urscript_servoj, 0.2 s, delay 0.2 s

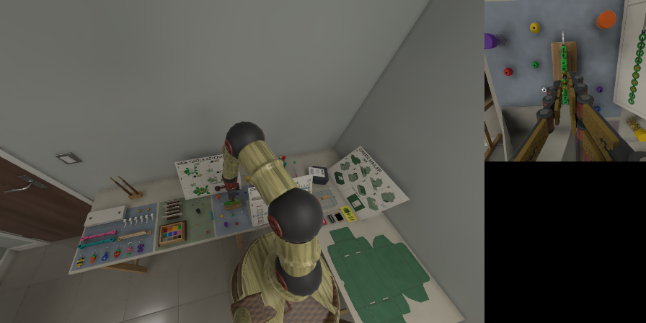R joints -9 25 48 91 1 16 105, 501 74 118, 0 0 -100, 99 -11 0, 8. Torso joints 426. Base. Camera 50 167 1110, 58 -20 -79, -33 -94 0
servoj([-0.1548, 0.4345, 0.8396, 1.5935, 0.0094, 0.2733, 1.8277])
rq_move(240)
set_torso([0.426])
set_base([0.000, 0.000, 0.0000])

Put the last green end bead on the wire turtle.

servoj([-0.1514, 0.4363, 0.8399, 1.5907, -0.0163, 0.2721, 1.8480])
rq_move(244)
set_base([0.000, 0.000, -0.0001])
